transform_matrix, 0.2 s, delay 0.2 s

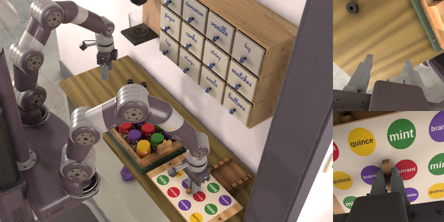R 387 -387 64, 3 0 -100, -1 -100 0, 13. L 412 232 140, 0 0 -100, -71 -70 0, 57. Base. Camera -298 -1073 1357, 45 56 -70, 81 -59 4
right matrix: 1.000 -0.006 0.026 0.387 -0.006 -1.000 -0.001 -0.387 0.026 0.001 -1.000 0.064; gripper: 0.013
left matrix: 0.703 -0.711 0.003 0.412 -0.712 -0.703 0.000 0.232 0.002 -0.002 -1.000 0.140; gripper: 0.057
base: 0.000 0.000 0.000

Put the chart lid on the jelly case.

right matrix: 1.000 -0.005 0.023 0.390 -0.005 -1.000 0.001 -0.337 0.023 -0.001 -1.000 0.137; gripper: 0.000
left matrix: 0.703 -0.711 0.003 0.412 -0.711 -0.703 -0.001 0.233 0.003 -0.002 -1.000 0.140
